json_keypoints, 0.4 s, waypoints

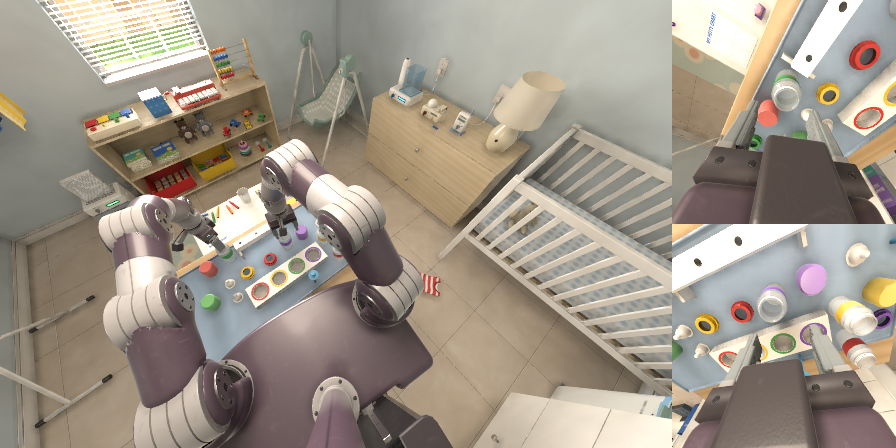R 479 -88 173, -2 -1 -100, -3 -100 1, 70. L 577 176 163, 1 0 -100, -88 -48 -1, 70. Base. Camera 1 -36 936, 45 -26 -85, -50 -87 0
{"right": {"points": [481.5, -86.8, 293.2, 480.7, -42.5, 173.0, 478.0, -132.5, 173.5]}, "left": {"points": [576.0, 175.4, 283.2, 537.4, 154.2, 162.8, 616.2, 197.7, 163.5]}, "base": [0.0, 0.0, 0.000]}

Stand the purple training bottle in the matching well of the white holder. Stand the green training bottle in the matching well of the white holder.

{"right": {"points": [500.1, -66.7, 283.0, 500.3, -21.5, 163.1, 497.6, -111.4, 162.9]}, "left": {"points": [576.4, 175.1, 283.5, 537.7, 153.9, 163.1, 616.5, 197.3, 163.8]}, "base": [-0.1, 0.1, 0.000]}
